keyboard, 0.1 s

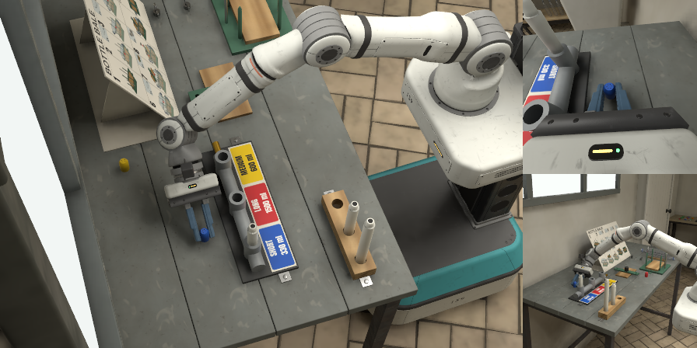R -99 1593 840, 26 56 -79, -95 0 -32, 20. Base. Camera 1617, 1 85 53, 100 -1 0

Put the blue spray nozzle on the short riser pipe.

> d4 r14 w1 e2 x20
